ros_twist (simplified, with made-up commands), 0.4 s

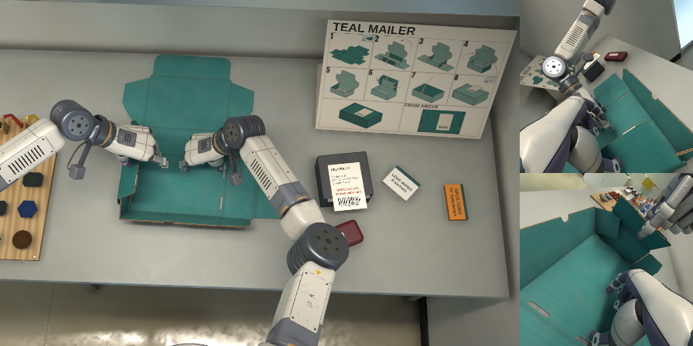R 609 -60 836, 1 0 -100, -4 100 0, 45, tips 15 6 123, 15 90 124, 6 43 74, -10 40 66, -22 39 60. L 571 60 947, -1 -6 -100, 3 100 -6, 44, tips 14 -7 123, 15 -89 124, 6 -44 74, -10 -40 66, -21 -39 60. Base. Camera 104 -216 2201, 34 1 -94, 4 -100 0

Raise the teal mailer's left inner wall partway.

right_twist: {linear: {x: 0.000, y: -0.001, z: 0.067}, angular: {x: 0.00, y: 0.00, z: 0.00}}
right_gripper: {position: 0.035}
right_thumb: {thumb_x: 0.002, thumb_y: -0.004, thumb_z: -0.004}
right_index: {index_x: 0.000, index_y: -0.004, index_z: -0.010}
right_middle: {middle_x: 0.000, middle_y: 0.000, middle_z: 0.000}
right_ring: {ring_x: 0.000, ring_y: 0.000, ring_z: 0.000}
right_little: {little_x: 0.000, little_y: 0.000, little_z: 0.000}
left_twist: {linear: {x: 0.008, y: 0.096, z: 0.109}, angular: {x: 0.00, y: 0.00, z: 0.00}}
left_gripper: {position: 0.046}
left_thumb: {thumb_x: 0.001, thumb_y: 0.003, thumb_z: 0.000}
left_index: {index_x: 0.000, index_y: 0.000, index_z: 0.000}
left_middle: {middle_x: 0.000, middle_y: 0.000, middle_z: 0.000}
left_ring: {ring_x: 0.000, ring_y: 0.000, ring_z: 0.000}
left_little: {little_x: 0.000, little_y: 0.000, little_z: 0.000}
cmd_vel: {linear: {x: 0.000, y: 0.000}, angular: {z: 0.000}}
